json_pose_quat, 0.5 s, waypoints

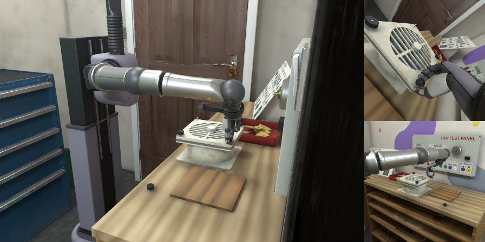R 595 -191 110, -1 0 -100, -9 100 0, 19, tips 13 23 104, 20 54 105, 5 55 105, -9 34 55. Base. Camera 777 -1035 463, -36 87 -33, 92 38 0
{"arm": {"position": [0.595, -0.191, 0.110], "rotation": [0.004, 0.046, -0.999, -0.001], "gripper": 0.019, "thumb": [0.013, 0.023, 0.104], "index": [0.020, 0.054, 0.105], "middle": [0.005, 0.055, 0.105], "ring": [-0.009, 0.034, 0.055]}, "base": [0.000, 0.000, 0.000]}

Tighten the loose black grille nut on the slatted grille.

{"arm": {"position": [0.595, -0.192, 0.110], "rotation": [0.002, -0.308, -0.951, 0.002], "gripper": 0.000, "thumb": [0.014, 0.036, 0.100], "index": [0.019, 0.048, 0.104], "middle": [0.005, 0.047, 0.102], "ring": [-0.009, 0.034, 0.053]}}
